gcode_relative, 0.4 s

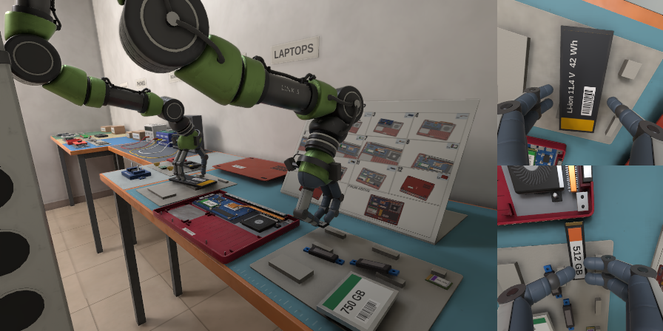R 362 -295 835, 6 -1 -100, 100 2 6, 10, tips 0 -15 129, 12 13 131, -12 13 131. L 372 239 843, -2 -1 -100, 98 19 -2, 79, tips 0 49 146, 12 -47 147, -12 -48 147. Base. Camera -71 -600 1089, 62 75 -24, 76 -65 -5

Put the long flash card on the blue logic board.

T1 G91 G1 X-24.7 Y86.1 Z0.0 A0.0 B0.0 C0.0 S0.0
T2 G91 G1 X0.1 Y0.4 Z-0.1 A0.0 B0.0 C0.0 S79.6
